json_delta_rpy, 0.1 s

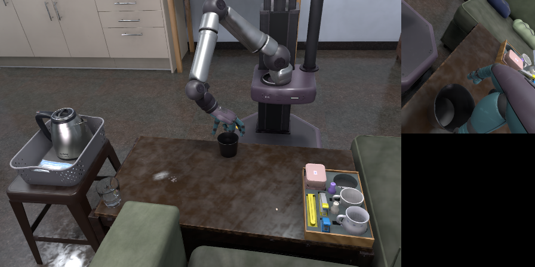R 377 -180 112, 0 0 -100, -9 100 0, 96, tips 15 -11 123, 23 105 125, 7 105 125, -10 40 66, -22 39 60. Base. Camera 1445 7 908, -78 -22 -59, -21 97 -9

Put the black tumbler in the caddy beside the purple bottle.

{"arm": {"position": {"x": 0.0, "y": 0.0, "z": -9.9}, "grip": 0.98, "thumb": {"thumb_x": 0.0, "thumb_y": 4.0, "thumb_z": 0.8}, "index": {"index_x": 0.0, "index_y": -6.3, "index_z": 0.9}, "middle": {"middle_x": 0.0, "middle_y": -6.2, "middle_z": 0.0}}}
